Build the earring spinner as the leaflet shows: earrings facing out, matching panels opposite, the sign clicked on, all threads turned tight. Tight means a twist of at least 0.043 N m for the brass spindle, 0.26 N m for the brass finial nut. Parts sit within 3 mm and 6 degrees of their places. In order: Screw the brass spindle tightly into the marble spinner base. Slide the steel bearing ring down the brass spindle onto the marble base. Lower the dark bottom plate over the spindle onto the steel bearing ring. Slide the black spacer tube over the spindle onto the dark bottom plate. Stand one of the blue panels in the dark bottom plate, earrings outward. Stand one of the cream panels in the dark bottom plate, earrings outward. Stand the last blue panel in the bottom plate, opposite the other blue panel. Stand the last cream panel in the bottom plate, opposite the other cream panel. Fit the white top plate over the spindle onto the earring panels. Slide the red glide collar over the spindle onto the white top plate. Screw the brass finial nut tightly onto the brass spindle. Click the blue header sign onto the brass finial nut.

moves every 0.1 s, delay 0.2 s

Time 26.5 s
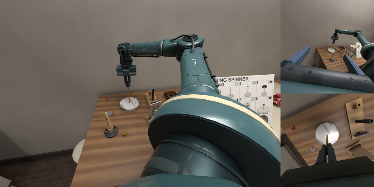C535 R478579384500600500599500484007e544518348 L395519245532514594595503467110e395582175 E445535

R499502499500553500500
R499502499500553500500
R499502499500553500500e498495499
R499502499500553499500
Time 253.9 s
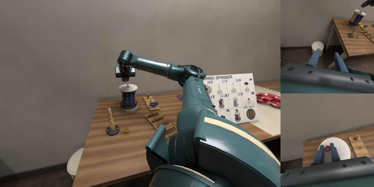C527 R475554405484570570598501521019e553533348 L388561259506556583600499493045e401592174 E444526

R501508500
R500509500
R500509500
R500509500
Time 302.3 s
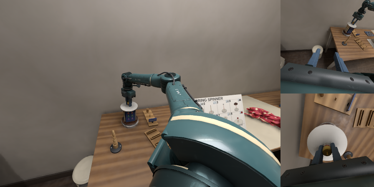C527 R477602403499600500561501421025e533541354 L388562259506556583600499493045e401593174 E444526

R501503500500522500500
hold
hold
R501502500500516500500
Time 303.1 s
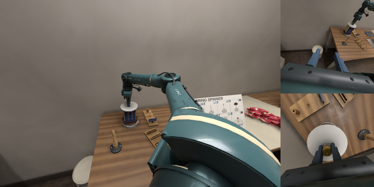C527 R477603403499600500491500400025e533541354 L388562259506556583600499493045e401592174 E444526

hold
hold
R500501500500501500516
hold
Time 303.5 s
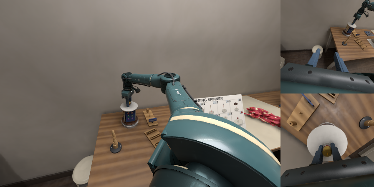C527 R477603404499600499466499406025e533541354 L388562259506556583600499493045e401592174 E444526

R500501500
hold
hold
hold
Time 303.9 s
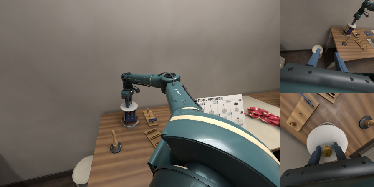C527 R478603403499600499465499406041e533541354 L388562259506556583600499493045e401592174 E444526

R500497500
R500492500e499494500
R500485500
R501480500
R504478500500499499500
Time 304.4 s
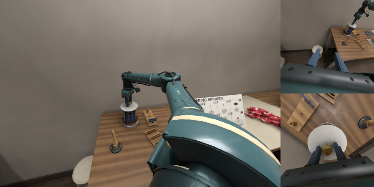C527 R478601403499600499465499406041e533540354 L388562259506556583600499493045e401592174 E444526

R509477500500498499488
R518481499500496498500
R529487497500494498500
R539493497500492497500
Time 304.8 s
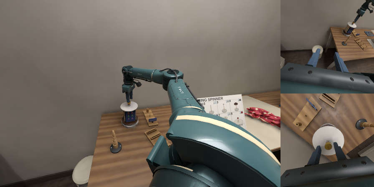C527 R481591403500600499468499405041e535537353 L388562259506556583600499493045e401592174 E444526

R547498496499490496500
R549501495499490495500
R548503496500490495500
R542510496500489495500
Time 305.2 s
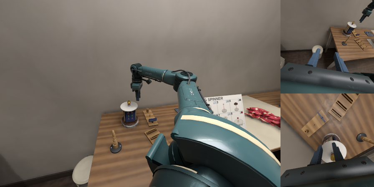C527 R498589402505600500480500402029e548538351 L388562259506556583600499493045e401592174 E444526

R535520497499489495500
R527531498499489495500
R520540499500489496500
R516546499500489496500
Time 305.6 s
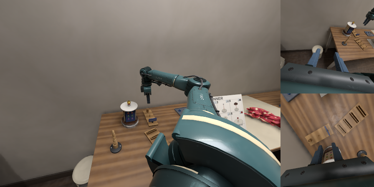C527 R516595400512599501497501400029e560544347 L388562259506556583600499493045e401592174 E444526

R514548499500489496500
R512544499500490496500
R510536499500492496500
R507525500500494498500
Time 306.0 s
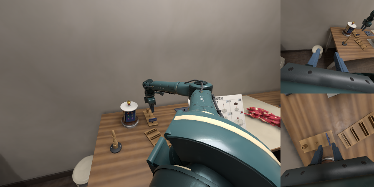C527 R523615400518598503513501401029e564547345 L388562259506556583600499493045e401592174 E444526

R504516500500496499500
R502508500
hold
hold
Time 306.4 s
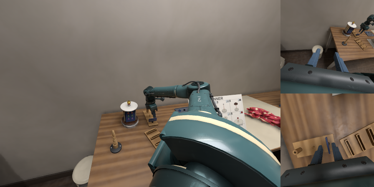C527 R525625400521598505521500402029e563548346 L388562259506556583600499493045e401592174 E444526

hold
R499504500
R499510500
R499516500
R499520500
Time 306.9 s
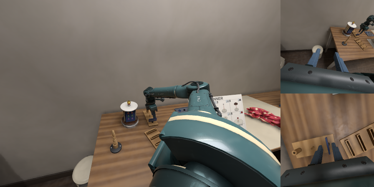C527 R525626400520598505521501402029e563548346 L388562259506556583600499493045e401592174 E444526

R499519500
R500516500
R500511500
R500507500
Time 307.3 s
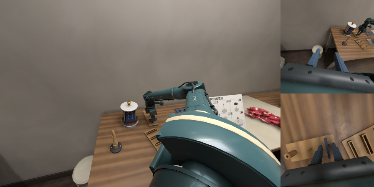C527 R525634400521598505521501402029e560549347 L388562259506556583600499493045e401592174 E444526

hold
hold
hold
R500500500500500500471
hold
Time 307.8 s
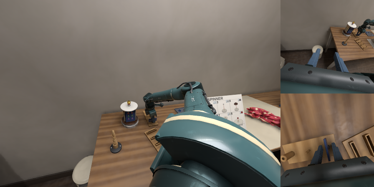C527 R525637400521598505521501402029e558549348 L388562259506556583600499493045e401592174 E444526

hold
hold
hold
hold
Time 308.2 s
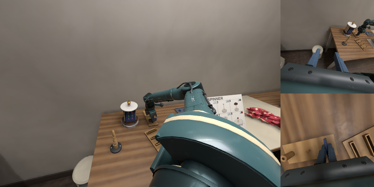C527 R525637400521598505521501402006e558549348 L388562259506556583600499493045e401592174 E444526

R500498500
R500495500
R500490500
R500483500
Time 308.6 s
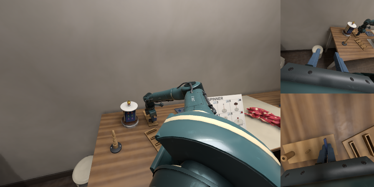C527 R525636400521598505521501402005e558549348 L388562259506556583600499493045e401592174 E444526

R499476501
R498470501
R496464500
R494458500
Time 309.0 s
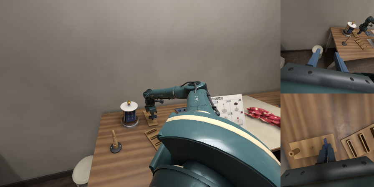C527 R524628400520598505521501402005e561548347 L388562259506556583600499493045e401592174 E444526

R491453501
R490450502500501499500
R489449501
R489449501
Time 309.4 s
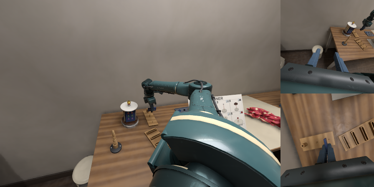C527 R522609400520598505521501402005e564547345 L388562259506556583600499493045e401592174 E444526

R487451502
R484454502500500499500e482484506
R478462502e477482509
R470472503
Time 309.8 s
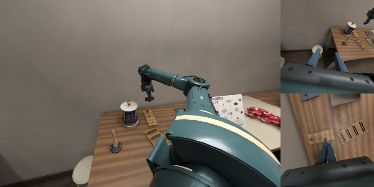C527 R516587401521598505521500402005e560544347 L388562259506556583600499493045e401592174 E444526

R461485504
R453494506
R450501506
R450506505501501499500
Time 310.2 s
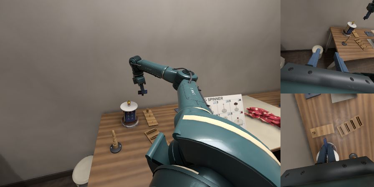C527 R502576402522598505521500402005e547537351 L388562259506556583600499493045e401592174 E444526

R454511505
R460515505
R470515503
R481511502
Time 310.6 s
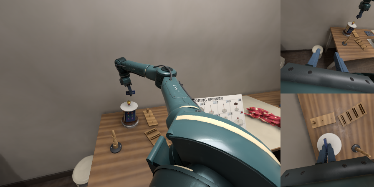C527 R481579404523597505520500402005e527534353 L388562259506556583600499493045e401592174 E444526

R490507502
R496503501
hold
hold
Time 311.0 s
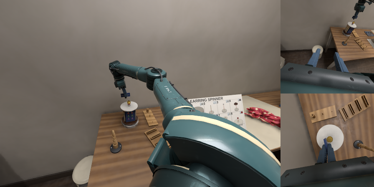C527 R473584405523597505520500402005e516536353 L388562259506556583600499493045e401592174 E444526

R504499499
R508500497499500501500
R511501496
R513501496499500501500
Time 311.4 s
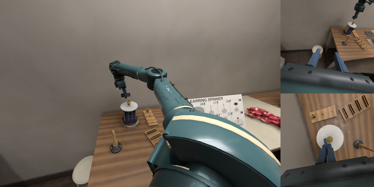C527 R474584405523597505520500402005e517536353 L388562259506556583600499493045e401592174 E444526

R510502497
R506504498
R502506500
R501507500
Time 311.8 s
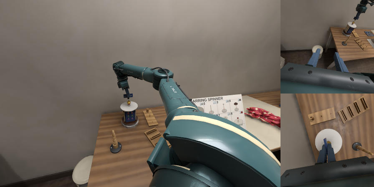C527 R479584404521598504520500402005e524536354 L388562259506556583600499493045e401592174 E444526

R500507500
R500507500
R500505500
R500503500
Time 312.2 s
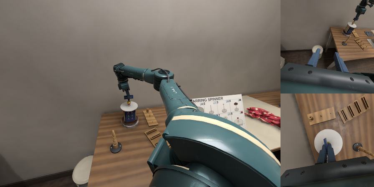C527 R479588404521598504520500402005e525537354 L388562259506556583600499493045e401592174 E444526

hold
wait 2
R500501500
R500503500
R500505500
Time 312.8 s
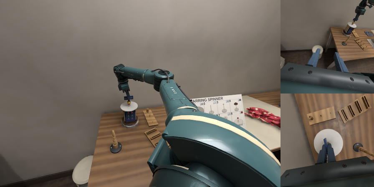C527 R479589404521598504520500402005e525538354 L388562259506556583600499493045e401592174 E444526

R500506500
R500509500
R501511500
R501512500
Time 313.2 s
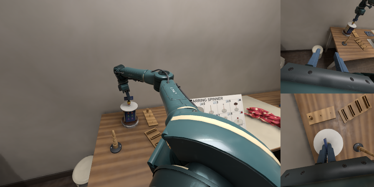C527 R479590404521598504520500402005e525538354 L388562259506556583600499493045e401592175 E444526

R501513500
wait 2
R501511500
R501509500
R501505500
R501502500
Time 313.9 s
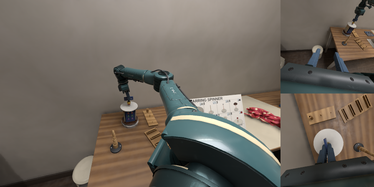C527 R479590404521598504520500402005e525538354 L388562259506556583600499493045e401593175 E444526

R501499500
R501497500
R500496500
R500495500
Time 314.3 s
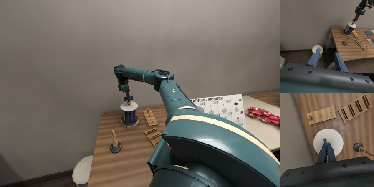C527 R479590403521598504520499402005e525538354 L388562259506556583600499493045e401592174 E444526

hold
hold
R500497500
R500498499501500500526
hold
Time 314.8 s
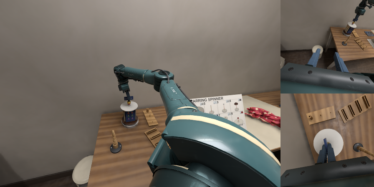C527 R479590403521598503520499402005e525538353 L388561259506556582600499493045e401592174 E444526

hold
hold
R500502500
hold
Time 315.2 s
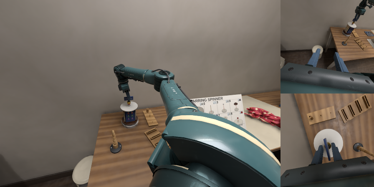C527 R479589404521598504520500402030e525538354 L388562259506556583600499493045e401592174 E444526

hold
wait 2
R499497500
R498492500
R497484500
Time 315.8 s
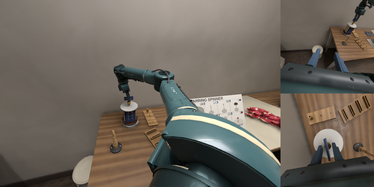C527 R479589403521598504520500402031e525538354 L388562259506556583600499493045e401592174 E444526

R496478499
R494473499
R494471499500500499540
R494468499500501499540e486483496
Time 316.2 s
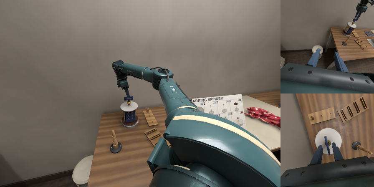C527 R477582403521598504520500402031e524536353 L388562259506556583600499493045e401592174 E444526

R494467499500501500540
R495469499500500500539
R496473499
R497480500
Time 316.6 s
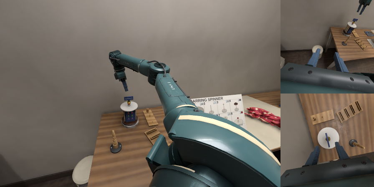C527 R475567403521598504519500402055e518529352 L388562259506556583600499493045e401592174 E444526

R498488500
R500495500
hold
R500500500
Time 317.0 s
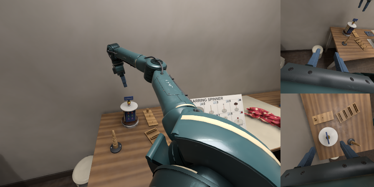C527 R474560403521598504520499402080e514525350 L388562259506556583600499493045e401592174 E444526

hold
hold
hold
hold
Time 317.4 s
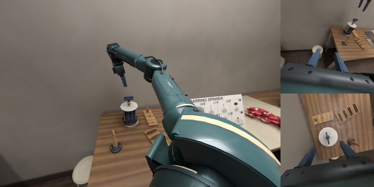C527 R474560403521598504520499402080e514525350 L388562259506556583600499493045e401592174 E444526

hold
hold
hold
hold
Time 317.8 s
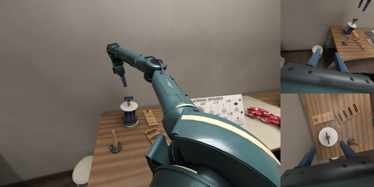C527 R474560403521598504520499402080e514525350 L388562259506556583600499493045e401592174 E444526

done
